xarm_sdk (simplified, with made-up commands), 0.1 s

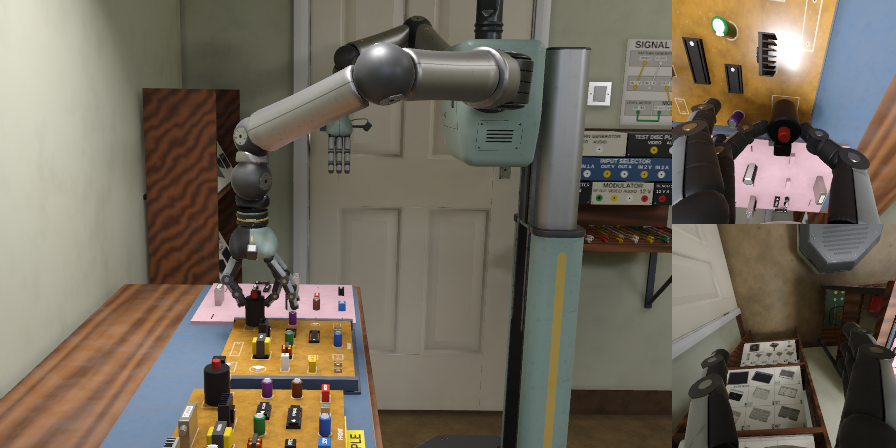R 391 -395 1023, 0 0 -100, 0 100 0, 126, tips 0 -75 145, 23 74 147, 0 74 147, -23 74 147. L 557 351 842, -1 -3 -100, 100 1 -1, 32, tips 0 26 145, 23 -77 145, 0 -24 146, -23 -77 145. Base. Camera 410 1599 1237, -1 -98 -19, -100 0 1
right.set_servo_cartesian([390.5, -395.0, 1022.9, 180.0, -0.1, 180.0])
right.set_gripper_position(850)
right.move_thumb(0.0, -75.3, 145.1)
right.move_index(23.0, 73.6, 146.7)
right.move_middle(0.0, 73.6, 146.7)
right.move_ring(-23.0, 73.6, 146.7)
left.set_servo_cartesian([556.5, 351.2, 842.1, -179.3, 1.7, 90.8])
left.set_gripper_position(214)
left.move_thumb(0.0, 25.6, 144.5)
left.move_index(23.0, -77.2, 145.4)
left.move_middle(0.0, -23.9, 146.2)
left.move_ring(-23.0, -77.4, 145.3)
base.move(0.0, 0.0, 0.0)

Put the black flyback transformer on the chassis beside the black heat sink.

right.set_servo_cartesian([390.5, -395.0, 1022.9, 179.9, -0.1, 180.0])
left.set_servo_cartesian([556.3, 351.7, 839.1, -179.3, 1.7, 90.8])
left.set_gripper_position(114)
left.move_thumb(0.0, 12.6, 140.5)
left.move_index(23.0, -77.8, 145.0)
left.move_middle(0.0, -2.8, 139.2)
left.move_ring(-23.0, -78.0, 144.9)
